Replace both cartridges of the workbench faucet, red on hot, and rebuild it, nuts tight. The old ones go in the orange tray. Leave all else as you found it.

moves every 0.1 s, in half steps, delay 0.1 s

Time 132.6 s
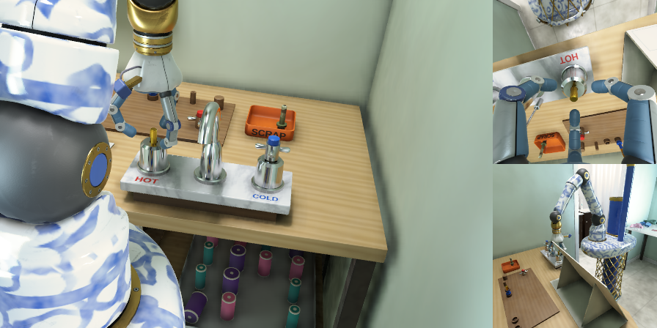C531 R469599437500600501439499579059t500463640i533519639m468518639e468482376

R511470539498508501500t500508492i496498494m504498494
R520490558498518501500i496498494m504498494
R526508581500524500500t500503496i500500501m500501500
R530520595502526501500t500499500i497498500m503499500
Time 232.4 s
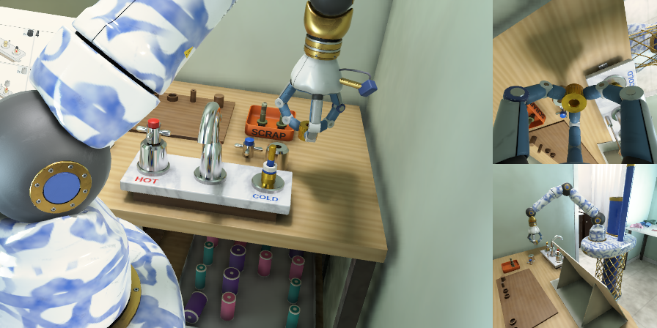C531 R533601442501600500423501436028t500477632i519510632m482510632e508498375

R456474453500434500500
R457474456498436501500
R462480461498442501500e499482456
R468488467498450501500e511492457
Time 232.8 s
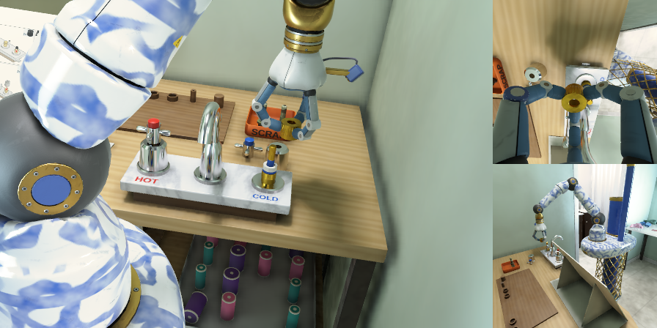C531 R523596433501600500461501408028t500477632i519510632m482510632e505491365

R478500475499464502500e520502468
R484514483499478502500e527512479
R492530491499490502500e534522491
R497538497e535528500
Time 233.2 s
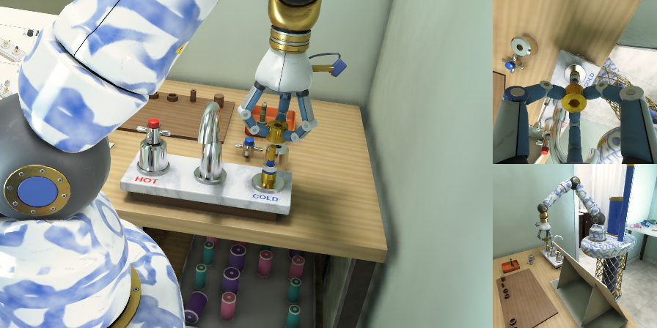C531 R520598429500600500479500402028t500477632i519510632m482510632e510493360

R500532500e529524502
R500520500e518518501
R500508500t500507496i489495494e510508501
R500502500e504502501
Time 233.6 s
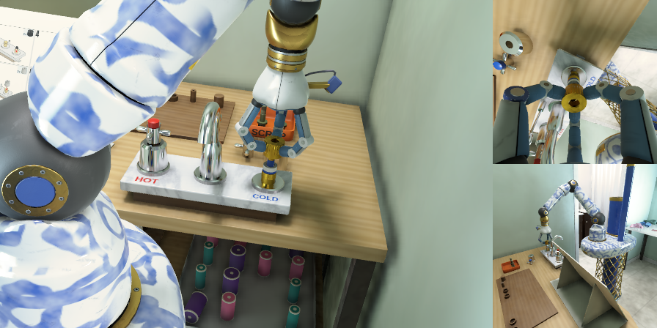C531 R520604429500600500479500402028t500477632i519510632m482510632e514497360

hold
hold
hold
R500504500
R499508502
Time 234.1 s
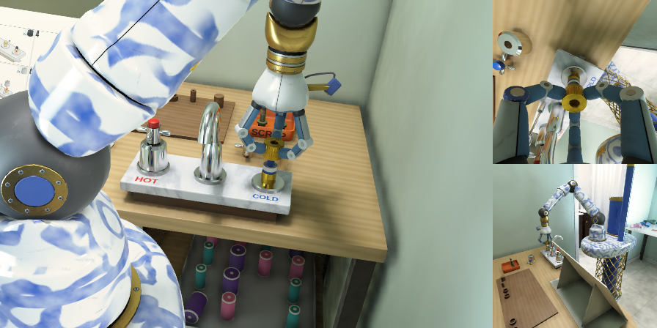C531 R520604429500600500479500402028t500477632i519511632m482510632e514497361

R498510501
R498510499
R498512499
R500512500
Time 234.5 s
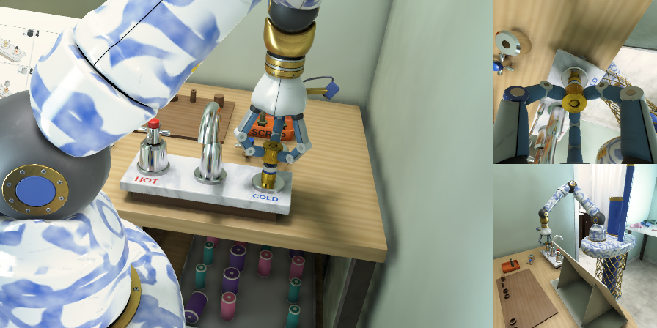C531 R519607429500600500479500402028t500477632i519511632m482510632e515498362

R500510500
R500510500
R500510500
R500510500
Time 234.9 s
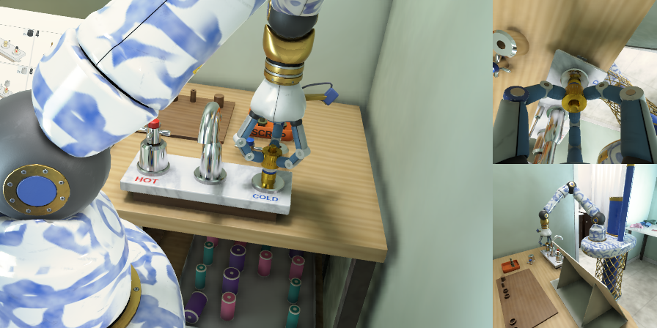C531 R519609429500600500479500402028t500477632i519511632m482510632e516499363

R501510498
R501510498
R500510500
R500510500
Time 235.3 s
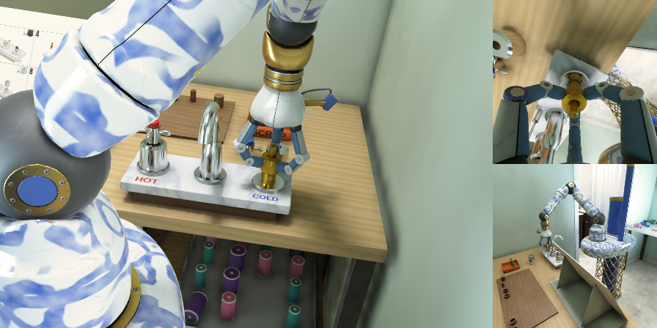C531 R520611429500600500479500402028t500477631i519511632m482510632e517500364

R500510500
R500510500
hold
R500498500
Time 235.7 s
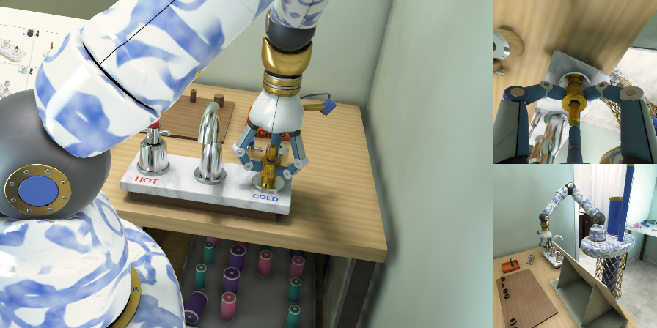C531 R519613429500600500479500402028t500477631i518511632m482510632e517501364

hold
R500500500
hold
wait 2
R500500500500544500500
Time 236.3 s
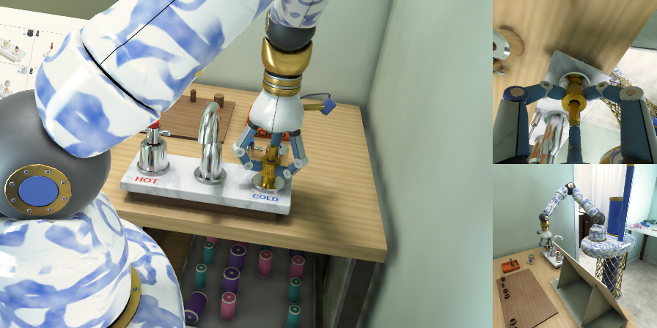C531 R519613429500600500479500402028t500477631i518511632m482510632e517501364

R500500500500590500500
R500502500500606500500
R501502498500608500500
R501502498500608500500
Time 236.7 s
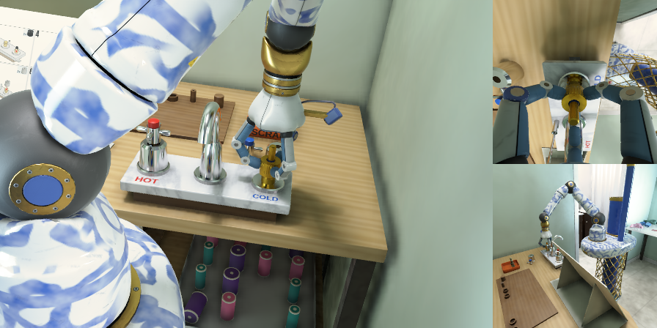C531 R519613429500600500420500441028t500477631i518511632m482510632e511497368

R501502498500608500500
R501502498500608500500
R501502498500610500500
R501502498500610500500
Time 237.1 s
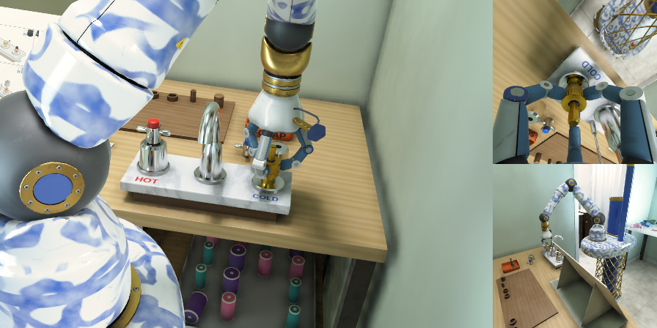C531 R519613429500600500401500517028t500477631i518511632m482510632e504494372

R501502498500608500500
R501502496499608502500
R501504496499608502500t500504498i492496496m508496496
R499504496500608500500t500501500i497498499m503498499
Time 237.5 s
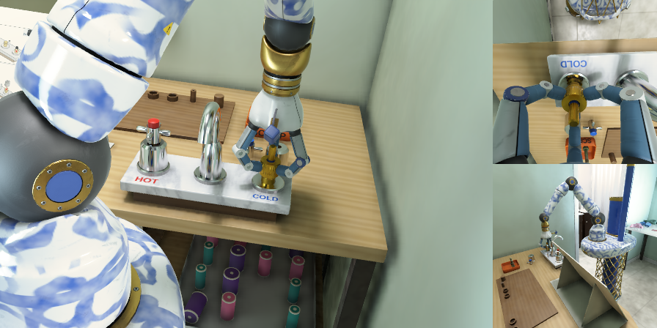C531 R520613429500600500436500577028t500477631i518511632m481511632e498492376

R499504498500594500500t500499500i500499500m500499500
R499504498498520501500t500498500i501500500m499500500
R501502498498438501500t500498500i502501500m499500500
R501502498500398500500t500497500i502501500m499501500e533506481
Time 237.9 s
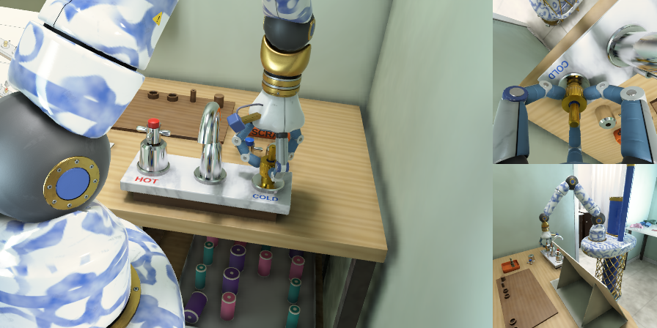C531 R520613429500600500468500595031t500476631i519512632m479511633e497492377

R501500498500390500500i502501500m498502500
R500500500500390500500m499502499
R500500500500392500500m499501499
R500498500500392500500i501501500m499501500
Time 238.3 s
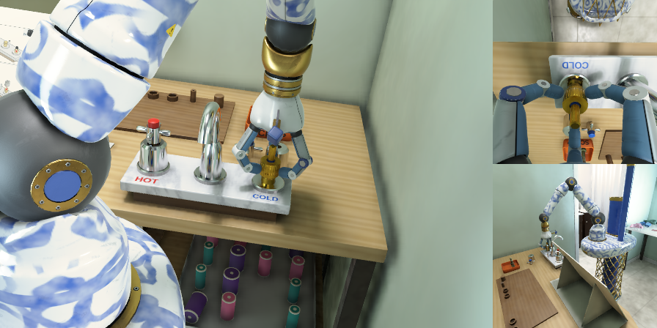C531 R520613429500600500409500542036t500473631i522513632m478513632e503493373

R500498500500392500500t500500501i502501500
R500500500500392500500
R500500500500392500500t500500501i501500500
R500500500500392500500
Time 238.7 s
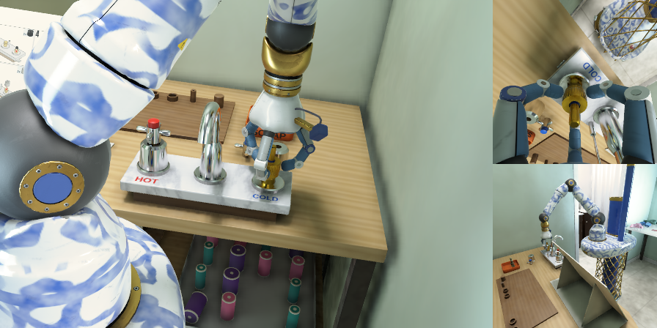C531 R520613429500600499411500454038t500473632i523514633m477513632e510496369

R500498500500392500500t500503500i498498500m502499500
R500500500500392500500t500505500i496497500m504498500
R500500500500400500500t500505500
R500500500500438500500t500501500i496498500m504498500
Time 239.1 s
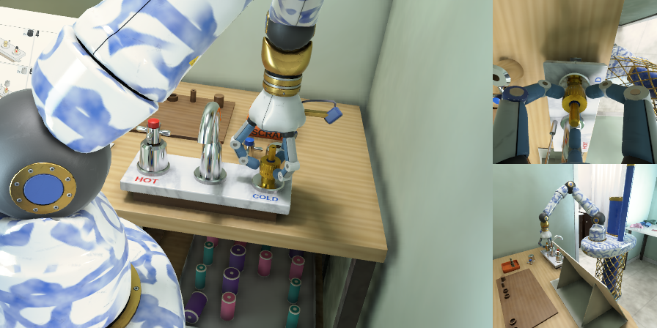C531 R520613429500600499461500408032t500476632i521512633m479512632e516500366

R500500500502478501500t500498500i496498500m500499500
Rt500500499i497498498m503499498
R500500500500500500500t500505497i494496496m507497496
Ri493496495m508496495
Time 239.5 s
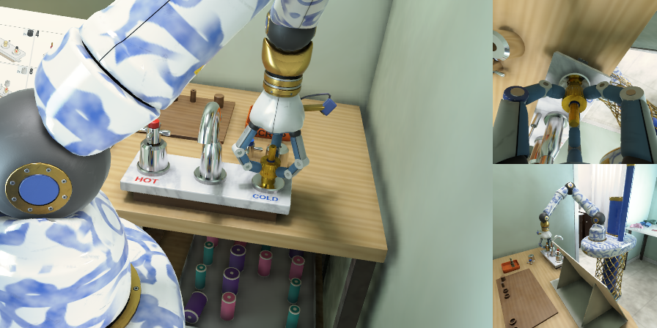C531 R520613429500600500479500402030t500476632i519511632m480511632e517500365

R499498502500508500500e502502499
R500498500500546500500e491494503
R500498500500586500500
R499498502500604500500t500504498i493496496m508496496
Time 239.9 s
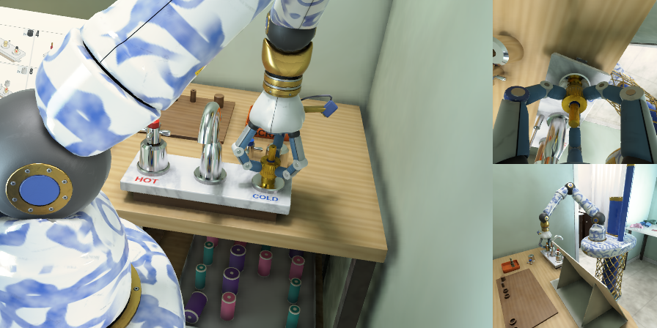C531 R520613429500600500449500414028t500477632i519510632m481511632e514499366

R500498500500606500500t500505497i491496495m509495495
R500498500500608500500t500506497i490495494
R500498500500608500500m510494494
R500498500500608500500i489495494
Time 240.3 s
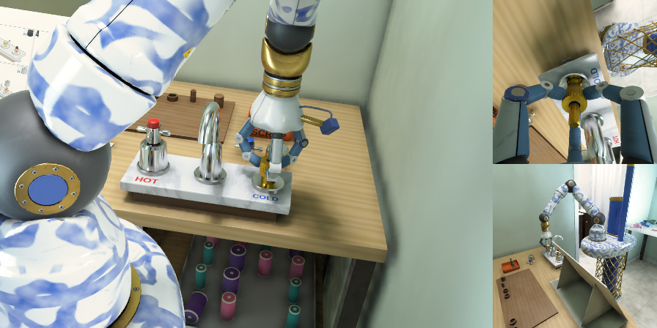C531 R520613429500600500403500477028t500478631i519510632m481511632e507495370

R500498500500608500500
R500498500500608500500i489496494
R500498500500608500500
R500498500500608500500
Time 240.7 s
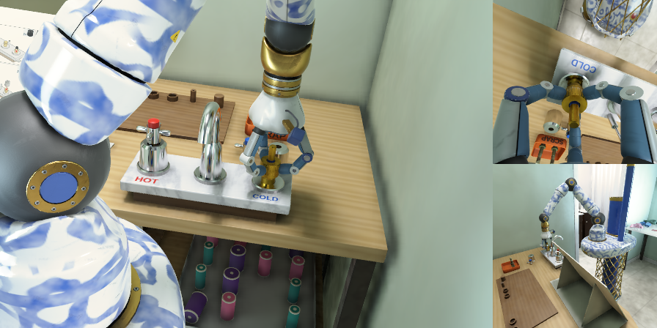C531 R520613429500600500416500555028t500478631i519510632m481511632e501493375

R500498500500608500500t500504498i492497496m507495496
R500498500500608500500t500501499i497499499m503498499
R500498500500594500500t500499500i501500500m500501500
R500498500500518500500t500499500m499501500
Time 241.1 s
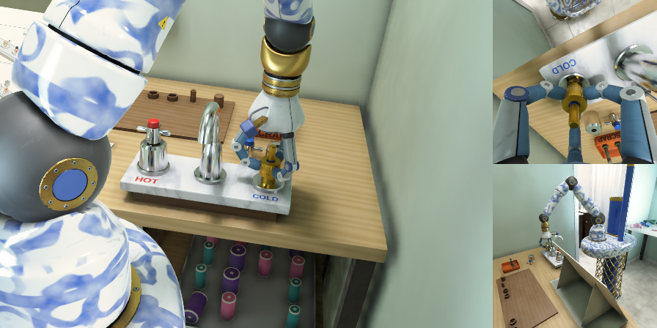C531 R520613429501600500471500596029t500477632i519511632m481511632e495492378

R500498500500438500500t500498500i501501500m498501500
R501500498500398500500t500498499i502501499m498501499
R501500498500390500500t500497499i502501499m498501499e534508477
R500500500500390500500t500498500
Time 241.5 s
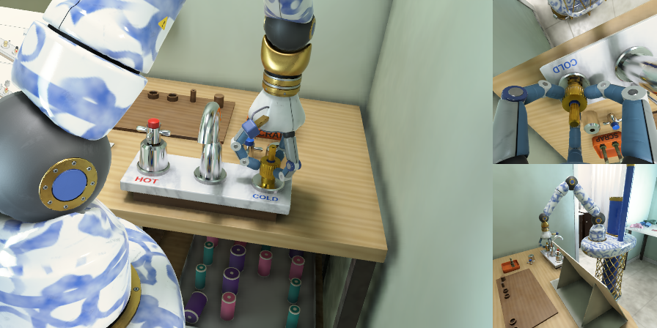C531 R520613429500600500426500567035t500474631i522512632m478513632e500492375

R502500501500392500500i502502501
R500500500500394500500t500500501m499501501
R500498500500392500500t500500501
R500500500500392500500m499500501
